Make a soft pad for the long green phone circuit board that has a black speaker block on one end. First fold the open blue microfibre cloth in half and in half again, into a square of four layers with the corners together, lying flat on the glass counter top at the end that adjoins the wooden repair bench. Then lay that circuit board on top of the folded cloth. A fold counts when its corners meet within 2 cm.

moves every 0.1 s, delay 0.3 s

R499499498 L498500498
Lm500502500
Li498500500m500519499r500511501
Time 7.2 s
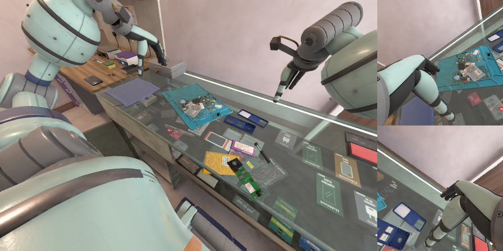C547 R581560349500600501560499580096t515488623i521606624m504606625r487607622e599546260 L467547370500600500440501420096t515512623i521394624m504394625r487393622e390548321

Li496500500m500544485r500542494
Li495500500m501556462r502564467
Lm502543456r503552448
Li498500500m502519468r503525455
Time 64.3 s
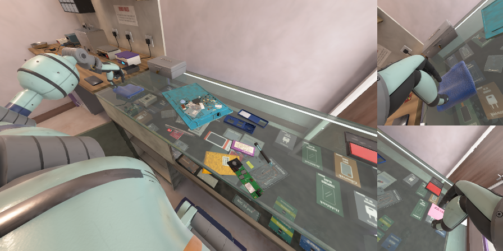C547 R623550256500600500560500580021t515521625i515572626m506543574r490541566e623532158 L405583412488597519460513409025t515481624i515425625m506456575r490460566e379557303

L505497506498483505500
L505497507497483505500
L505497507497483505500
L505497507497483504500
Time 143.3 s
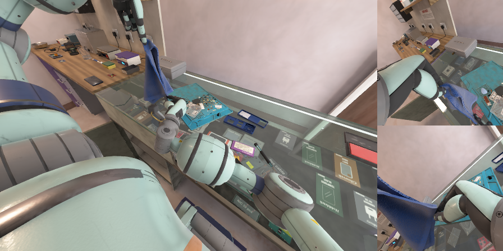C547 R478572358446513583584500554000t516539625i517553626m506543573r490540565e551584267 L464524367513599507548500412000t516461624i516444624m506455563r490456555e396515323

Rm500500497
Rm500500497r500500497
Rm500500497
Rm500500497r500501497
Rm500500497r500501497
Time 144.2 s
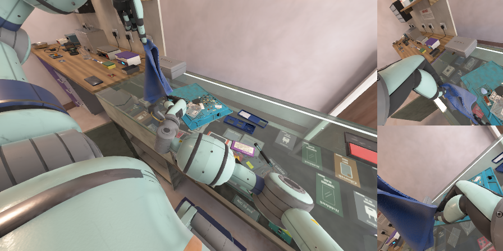C547 R478572358446513583584500554000t516538625i517552626m506543564r490541557e551584267 L464524367513599507548500412000t516461624i516444624m506455563r490456555e396515323

hold
hold
hold
hold
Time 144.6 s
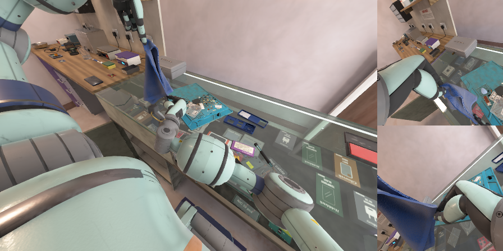C547 R478572358446513583584500554000t516538625i517552626m506545563r490543556e551584267 L464524367513599507548500412000t516461624i516444624m506455563r490456555e396515323

hold
hold
hold
hold
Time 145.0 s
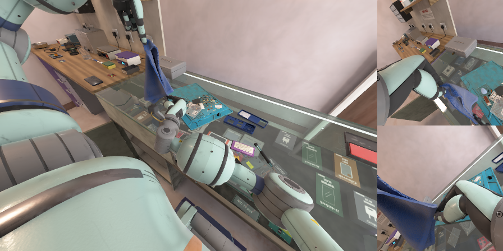C547 R478572358446513583584500554000t516538625i517552626m506545563r490544555e551584267 L464524367513599507548500412000t516461624i516444624m506455563r490456555e396515323

R500494498498498499500 L495498501500504500500
R500488498496496497500 L490497503500509500500
R500484497495494495500e515486506 L486496504500512501500
R500483496494493495500e519478509 L484496505500513501500e498513503
R500484496495493496500e519476509 L487496504500512501500e500511503
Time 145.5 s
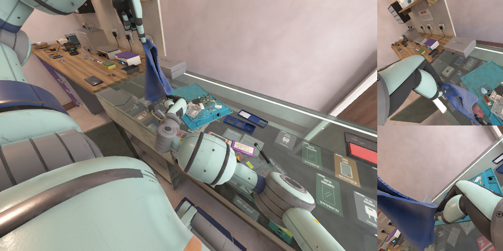C547 R478569358444516581583500556000t516538625i517552626m506545563r490544555e553582268 L462524368513599506542500409000t516461624i516444624m506455563r490456555e395517322

R500488497496495497500e515480506 L491498503499509501500e502505502
R500493498 L494498501
L497499499500501500500
hold
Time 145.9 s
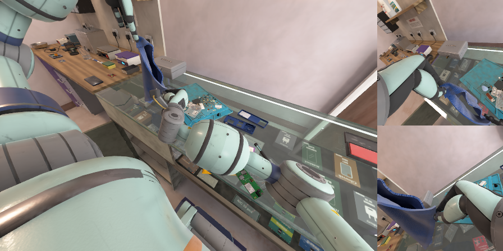C547 R478564356438526574577500564000t516538625i517552626m506545563r490544555e559573272 L457523371512599503526500403000t516461624i516444624m506455563r490456555e392524322

hold
hold
hold
L500498498
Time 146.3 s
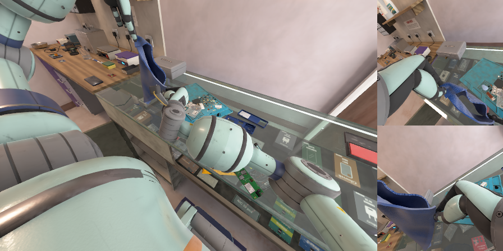C547 R478563356438526574577500564000t516538625i517552626m506545563r490544555e559573272 L456523371512599503525500403000t516461624i516444624m506455563r490456555e392524322

hold
hold
hold
hold
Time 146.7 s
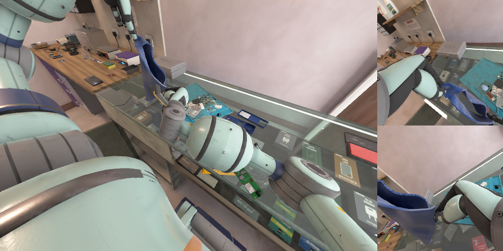C547 R478563356438526574577500564000t516538625i517552626m506545563r490544555e559573272 L457522371512599503525500403000t516461624i516444624m506455563r490456555e392524322

hold
R500502498
R501504497t500518494i502483493
R502505497t500515495i501486495
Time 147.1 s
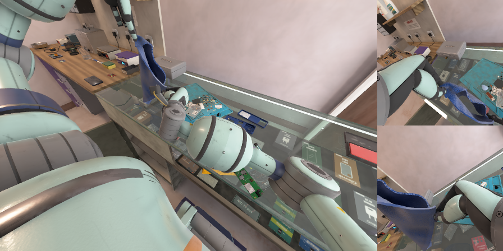C547 R478563356438526574577500564000t516538625i517552626m506545563r490544555e559573272 L457522371512599503525500403000t516461624i516444624m506455563r490456555e392524322

R503505497t500514495i501487495
R503505497t500512496i500488496
R502505497i502489496
R501504497t501511497i501490497
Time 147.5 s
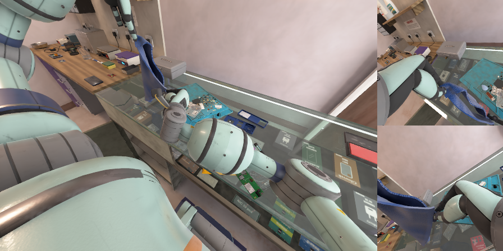C547 R479565355438526574577500564000t515538625i516552626m506545563r490544555e560574271 L457522371512599503525500403000t516461624i516444624m506455563r490456555e392524322

R501503497t500511497m500500501r500499501
R501503497t501510497
R501503498i501490497m500500502r500499502
R501502498
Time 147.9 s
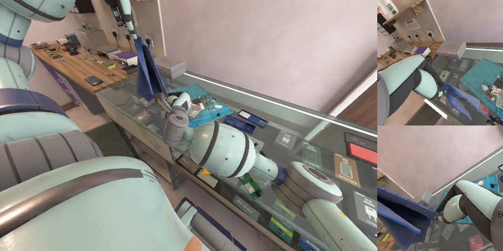C547 R480568355438526574577500564000t515538625i517553626m506545563r490543556e561576270 L457522371512599503525500403000t516461624i516444624m506455563r490456555e392524322

hold
Rm500500501
Rt501510497r500500501
Ri501492497
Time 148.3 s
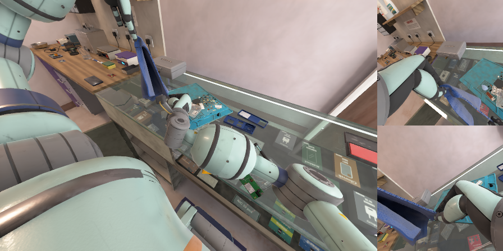C547 R481569354438526574577500564000t515538625i517552626m506545565r490542557e562577269 L457522371512599503525500403000t516461624i516444624m506455563r490456555e392524322

hold
hold
Rt501512497i502491497
hold
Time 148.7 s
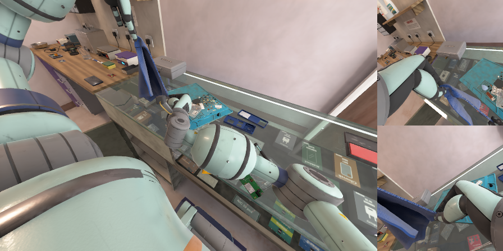C547 R481569354438526574577500564000t515537625i517552626m506545565r490542558e562577270 L457522371512599503525500403000t516461624i516444624m506455563r490456555e392524322

hold
Ri501491497
Rm500500501
hold
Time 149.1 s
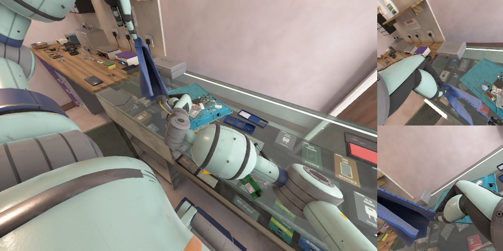C547 R481569354438526574577500564000t515538626i517552626m506545565r490542558e562577270 L457522371512599503525500403000t516461624i516444624m506455563r490456555e392524322

hold
hold
hold
hold
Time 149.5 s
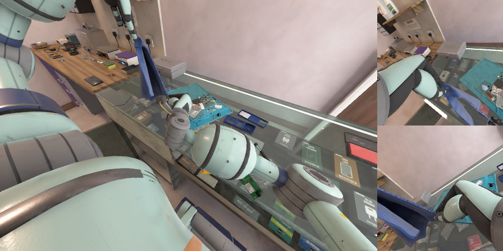C547 R481569354438526574577500564000t515538626i517552626m506545566r490542558e562577270 L457522371512599503525500403000t516461624i516444624m506455563r490456555e392524322

hold
hold
hold
hold
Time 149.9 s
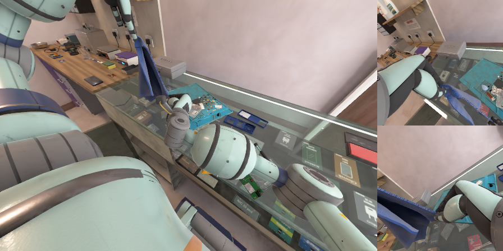C547 R481569354438526574577500564000t515538626i517552626m506545566r490542558e562577270 L457522371512599503525500403000t516461624i516444624m506455563r490456555e392524322

hold
hold
hold
hold
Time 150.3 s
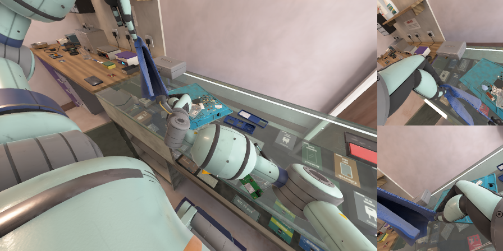C547 R481569354438526574577500564000t515538626i517552626m506545566r490542558e562577270 L457522371512599503525500403000t516461624i516444624m506455563r490456555e392524322

hold
hold
hold
hold
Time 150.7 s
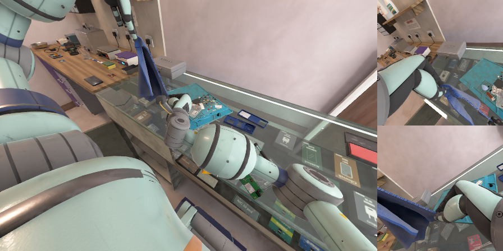C547 R481569354438526574577500564000t515538626i517552626m506545566r490542558e562577270 L457522371512599503525500403000t516461624i516444624m506455563r490456555e392524322

hold
hold
hold
hold
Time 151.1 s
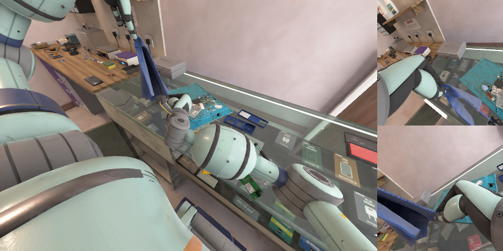C547 R481569354438526574577500564000t515538626i517552626m506545566r490542558e562577270 L457522371512599503525500403000t516461624i516444624m506455563r490456555e392524322

hold
hold
hold
hold
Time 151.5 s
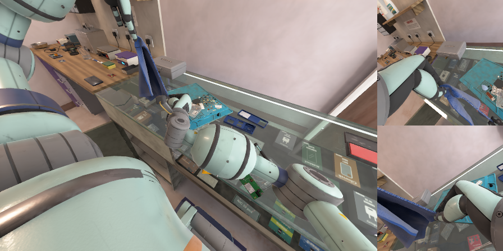C547 R481569354438526574577500564000t515538626i517552626m506545566r490542558e562577270 L457522371512599503525500403000t516461624i516444624m506455563r490456555e392524322

hold
hold
hold
hold
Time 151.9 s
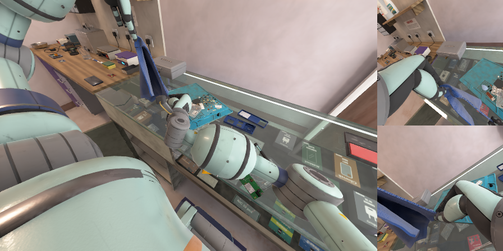C547 R481569354438526574577500564000t515538626i517552626m506545566r490542558e562577270 L457522371512599503525500403000t516461624i516444624m506455563r490456555e392524322

hold
hold
hold
hold
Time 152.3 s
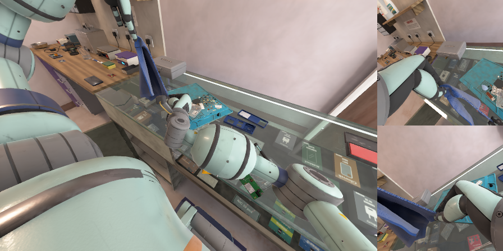C547 R481569354438526574577500564000t515538626i517552626m506545566r490542558e562577270 L457522371512599503525500403000t516461624i516444624m506455563r490456555e392524322

hold
hold
hold
R497495499498498498500e505491503 L494500500500504501500
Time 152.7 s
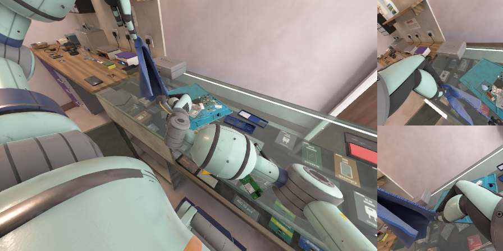C547 R481569354438526574577500564000t515538626i517552626m506545566r490542558e562577270 L457522371512599503525500403000t516461624i516444624m506455563r490456555e392524322

R494490498497496496500t501515495i502487495e506484506 L488501502500508501500t500486495i502514495
R491485497496494495500t502520493i503483493m500500499r500500499e508476508 L482502503500512501500i502513495
R490483497494493494500i503482493m500500498e509467510 L479503504500514502500t500487495
R490482497494493494500t502520493m500500497r500501498e510461510 L478503505500515502500
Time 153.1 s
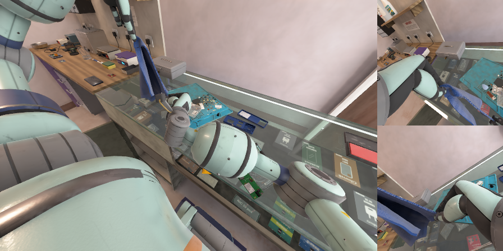C547 R480567354437530572575499566000t515538626i517552626m506545566r490542558e562573271 L454523371511599502519500402000t517461624i516444624m506455563r490456555e391526321

R491482497494494494500e507460509 L479503505500515502500
R491482497494493494500e506459507 L479502505500514502500
R490482497494493494500e504459505 L478503504500514502500
R490481496494493493500t502520493e502461503 L478505503500515502500
